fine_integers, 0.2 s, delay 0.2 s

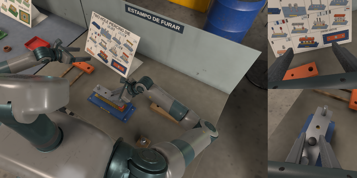R 474 72 126, -2 71 -70, 100 3 -1, 34. L 647 332 205, 75 -34 -57, -42 -91 0, 100. Base. Camera -22 -252 1051, 52 20 -83, 34 -94 -1
47416,7167,12647,-17288,-17734,-7161,3382,64712,33224,20541,25591,-5572,13360,9976,0,0,0

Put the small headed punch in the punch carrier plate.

47440,6192,15938,-17461,-17625,-7266,3382,64718,33230,20541,25597,-5580,13360,9976,15,1,1
